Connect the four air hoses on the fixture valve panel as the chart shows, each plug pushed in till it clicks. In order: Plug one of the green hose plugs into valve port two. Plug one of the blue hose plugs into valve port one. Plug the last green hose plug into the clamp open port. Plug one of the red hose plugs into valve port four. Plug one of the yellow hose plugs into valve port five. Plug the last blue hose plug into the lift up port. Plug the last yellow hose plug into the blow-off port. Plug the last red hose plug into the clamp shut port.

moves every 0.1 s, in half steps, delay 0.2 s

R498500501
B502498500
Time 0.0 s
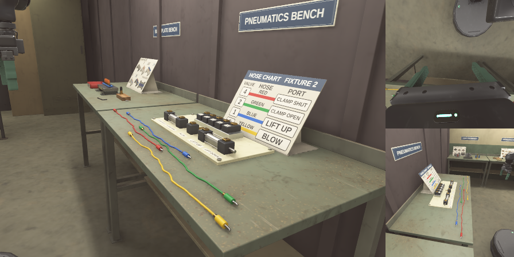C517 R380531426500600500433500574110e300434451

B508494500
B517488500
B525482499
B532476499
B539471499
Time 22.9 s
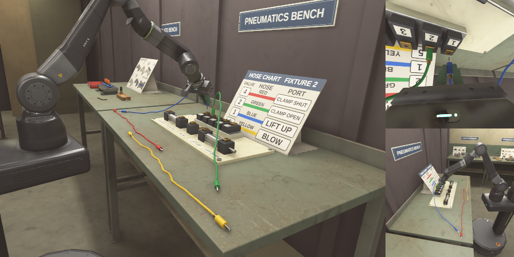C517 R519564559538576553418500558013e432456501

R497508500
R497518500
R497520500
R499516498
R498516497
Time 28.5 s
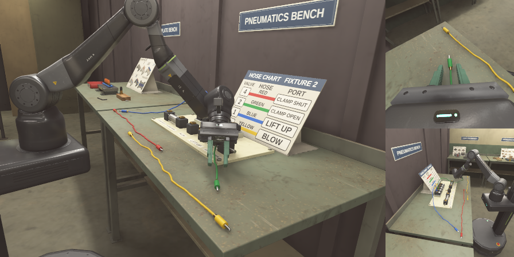C517 R523580419496564423400500505032e463476468

R496536471
R497528485
R497520492
R498510497
R499504498
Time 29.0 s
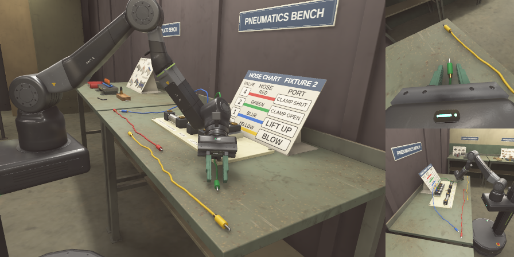C517 R522589411500564423400500500032e466480463

R497500500
hold
hold
R497498500500500500468
hold
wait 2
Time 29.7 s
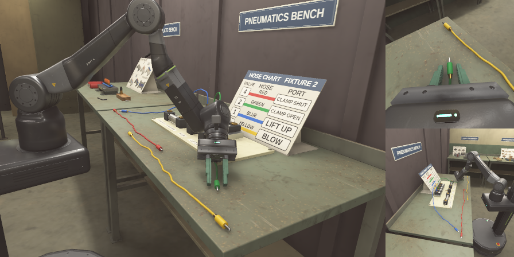C517 R522590410500564423400500500032e467481462

hold
hold
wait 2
R495480511
R495458523500504500500
R490446544500520497500
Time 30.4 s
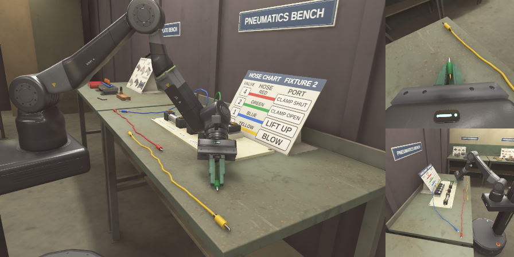C517 R522589411500564423400500500013e466480463

R484448560499536498500
R480452575500546500500
R478454587501552502500
R476458591501556502500
R476462593503556500500
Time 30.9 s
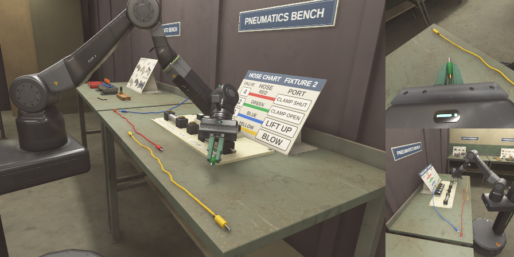C517 R519576428477564427405501531013e464478473

R477468592511552495500
R481474587518548487500
R483476583523546481500
R485480582524544478500
R486480584521544475500
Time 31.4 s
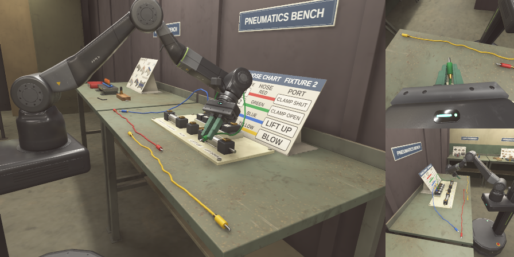C517 R514569449454572448426501567013e464479479

R487482582520544473500
R487482582518544470500
R489482581515544470500
R489482581514544468500
R491482580512544469500
